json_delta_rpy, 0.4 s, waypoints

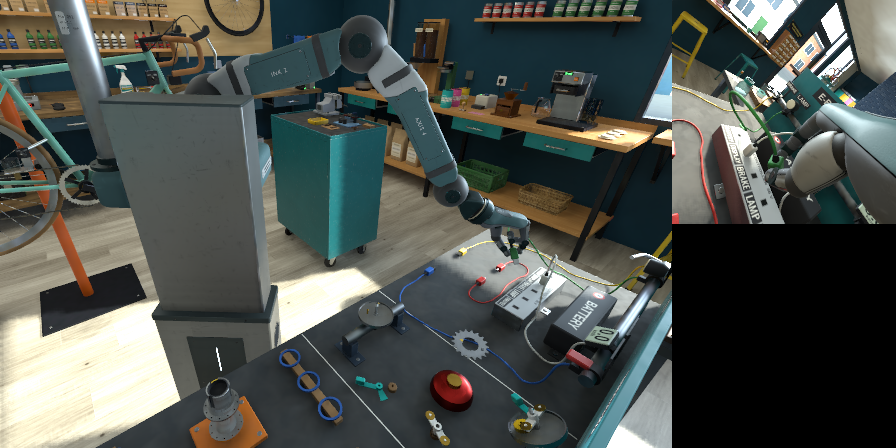R -18 -714 143, -5 -36 -93, -12 -93 36, 4, tips 16 34 124, 16 60 125, 7 45 63. Base. Camera -716 -278 597, 87 0 -49, 1 -100 2

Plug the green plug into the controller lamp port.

{"arm": {"position": {"x": -0.1, "y": -0.1, "z": -0.2}, "rotation": {"roll": 0.0, "pitch": 0.1, "yaw": -0.1}, "grip": 0.00, "thumb": {"thumb_x": 1.5, "thumb_y": 10.0, "thumb_z": -3.0}, "index": {"index_x": 1.5, "index_y": -9.8, "index_z": -3.2}, "middle": {"middle_x": 0.0, "middle_y": 0.1, "middle_z": 0.0}}, "base": {"forward": -31.1, "left": -0.5, "turn_left": 1.9}}
